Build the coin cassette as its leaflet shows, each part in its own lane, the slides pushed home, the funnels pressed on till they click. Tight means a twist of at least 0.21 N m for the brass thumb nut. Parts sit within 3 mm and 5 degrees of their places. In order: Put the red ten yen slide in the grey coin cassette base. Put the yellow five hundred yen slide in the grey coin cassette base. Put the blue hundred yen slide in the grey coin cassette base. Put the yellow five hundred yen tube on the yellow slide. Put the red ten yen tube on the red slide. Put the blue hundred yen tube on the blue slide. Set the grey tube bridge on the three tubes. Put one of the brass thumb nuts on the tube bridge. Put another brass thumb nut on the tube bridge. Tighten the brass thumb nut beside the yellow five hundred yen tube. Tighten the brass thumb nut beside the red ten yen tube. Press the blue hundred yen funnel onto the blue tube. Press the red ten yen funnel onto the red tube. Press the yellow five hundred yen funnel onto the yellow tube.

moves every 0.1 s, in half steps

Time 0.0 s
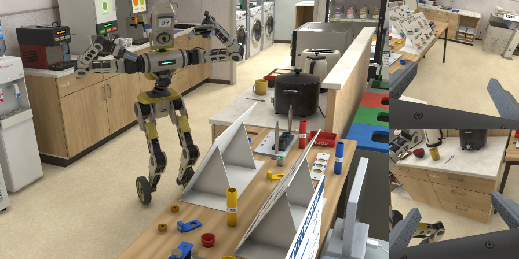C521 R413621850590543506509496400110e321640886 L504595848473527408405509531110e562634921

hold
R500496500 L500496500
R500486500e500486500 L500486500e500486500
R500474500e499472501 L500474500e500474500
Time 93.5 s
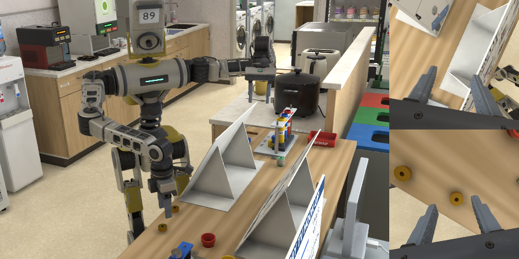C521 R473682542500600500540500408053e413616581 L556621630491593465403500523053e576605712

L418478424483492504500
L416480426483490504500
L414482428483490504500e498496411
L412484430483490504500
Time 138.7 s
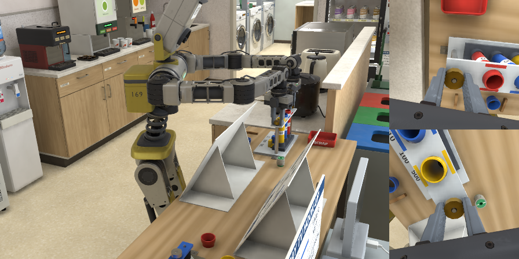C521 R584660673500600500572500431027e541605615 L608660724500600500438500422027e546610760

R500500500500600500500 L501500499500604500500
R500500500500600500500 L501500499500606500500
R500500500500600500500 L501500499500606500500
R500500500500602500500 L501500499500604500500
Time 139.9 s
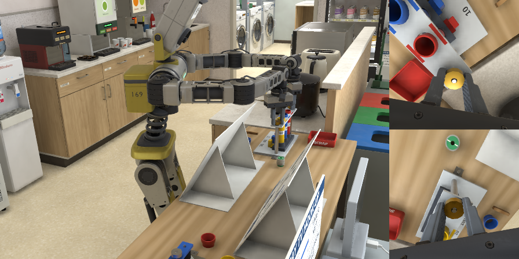C521 R584660673500600500401500487027e541605615 L608660724500600500488500599027e546608760

R500500500500594500500 L500500500500598500500
R500500500500558500500 L500500500500560500500
R500500500500520500500 L500500500500522500500
R500500500500504500500
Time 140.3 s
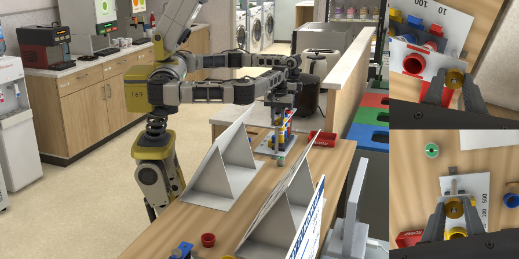C521 R584660673500600500405500531027e541605615 L608660724500600500534500594027e546608760

hold
hold
R500500500500502500510 L500500500500502500510
R500500500500496500500 L500500500500496500500
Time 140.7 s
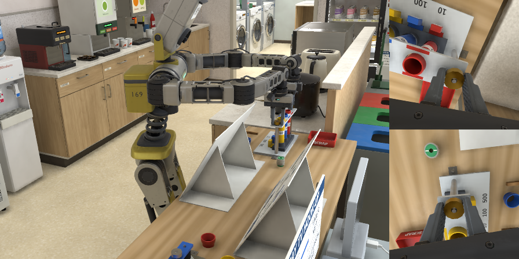C521 R584660673500600500405500532037e541605615 L608660724500600500535500594029e546608760

R500500500500462500500 L500500500500458500500
R500500500500422500500 L500500500500418500500
R500500500500404500500 L500500500500400500500
R500500500500400500500 L500500500500396500500
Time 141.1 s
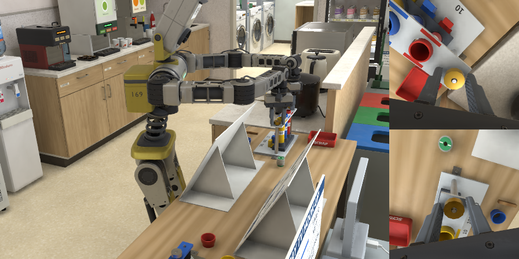C521 R584660673500600500401500486037e541605615 L608660724500600500486500599037e546608760

R500500500500400500500 L500500500500396500500
R500500500500400500500 L500500500500396500500
R500500500500400500500 L500500500500396500500
R500500500500400500500 L500500500500396500500
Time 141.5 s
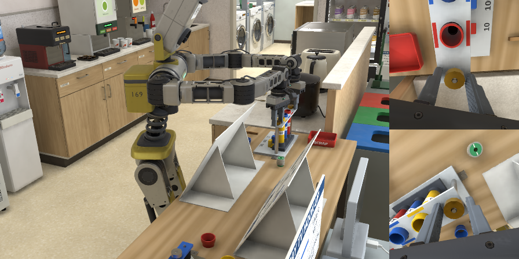C521 R584660673500600500438500422037e541605615 L609660724500600500420500560037e546609759

R500500500500400500500 L500502500500396500500
R500500500500400500500 L500502500500396500500
R500500500500400500500 L500500500500396500500
R500500500501400501500 L500500500500396500500
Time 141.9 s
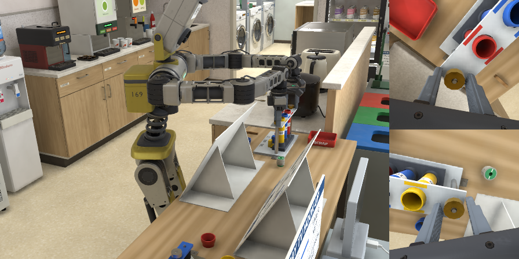C521 R584660673500600500508500400037e541605615 L609660724500600500401500487037e546609759

R500500500501400501500 L500500500500396500500
R500500500501400499500 L500500500501396499500
R500500500501400499500 L500500500501396499500
R500500500500400500500 L500500500499396499500
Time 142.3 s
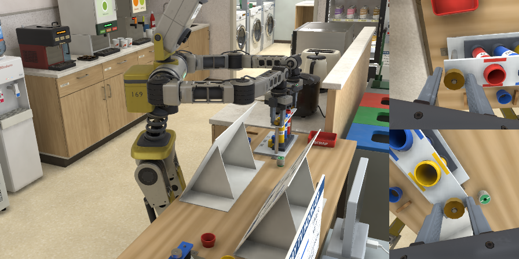C521 R584660673500600500574500432037e541605615 L608660724500600501439501421037e546610759

R500500500500400500500 L500500500499394499500
R500500500500400500500 L500500500500394500500
R500498500500400500500 L500500500500396500500
R500500500500400500500 L500500500500396500500
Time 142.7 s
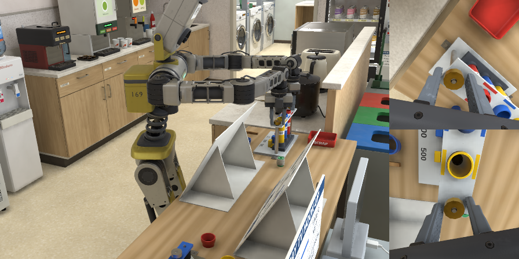C521 R584660673500600500600500501037e541605615 L609660723500600500513500401037e546611759

R500500500500400500500 L500500500500396500500
R500500500500400500500 L500500500500396500500
R500500500500400500500 L500500500500396500500
R500500500500400500500 L500500500500396500500
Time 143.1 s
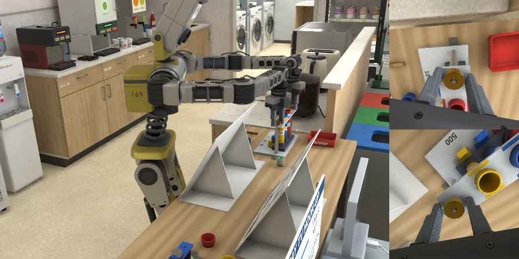C521 R584660673500600500573500569037e541605615 L609660724500600500579500439037e546612759

R500500500500400500500 L500500500500396500500
R500500500500406500463 L500500500500402500463
R500500500500440500500 L499500499500438500500
R500500500500482500500 L501500499500482500500
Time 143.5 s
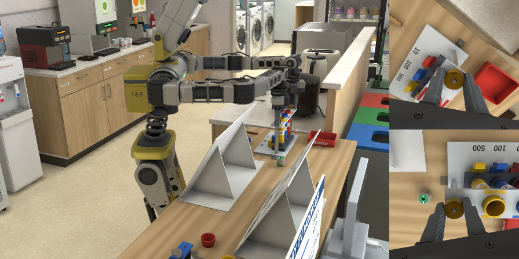C521 R584660673500600500519500598027e541605615 L608660724500600500600500500028e546612759

R500500500500534500500 L501500499500538500500
R500500500500576500500 L501500499500582500500
R500500500500594500500 L501500499500604500500
R500500500500596500500 L500500500500608500500
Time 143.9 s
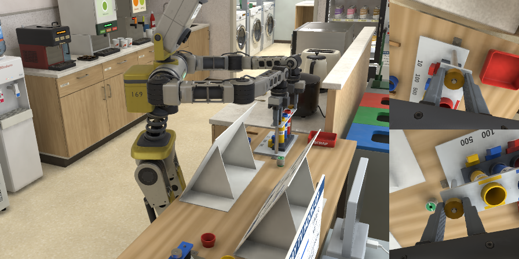C521 R584660673500600500559500581027e541605615 L608660724500600501588500453028e546612759

R500500500500596500500 L500500500500606500500
R500500500500598500500 L500500500500606500500
R500500500500598500500 L500500500500606500500
R500500500500596500500 L500500500500606500500
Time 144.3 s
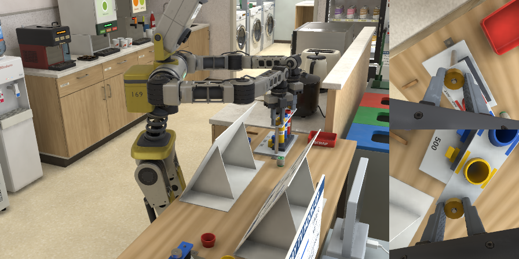C521 R584660673500600500598500521027e541605615 L608660724500600500528500404028e546611759

R500500500500596500500 L500500500500606500500
R499500499500598500500 L500500500500606500500
R499500499500600500500 L500500500500606500500
R499500499500594500500 L500500500501600501500
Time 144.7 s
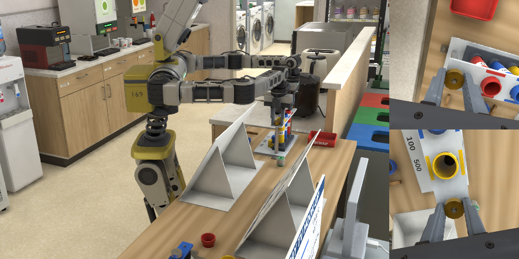C521 R584660673500600500592500461028e541605615 L608660724500600500461500408027e546610760

R500500500500562500500 L500500500501566501500
R500500500500526500500
hold
hold
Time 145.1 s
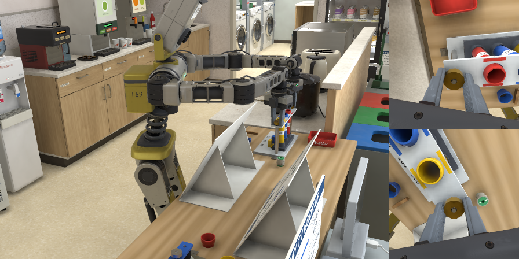C521 R584660673500600500573500431029e541605615 L608660723500600501430500428028e546610759

R500500500500546500500 L500500500500548500500
R500500500500590500500 L500500500500592500500
R500500500500606500500 L500500500500608500500
R500500500500600500500 L500500500500602500500
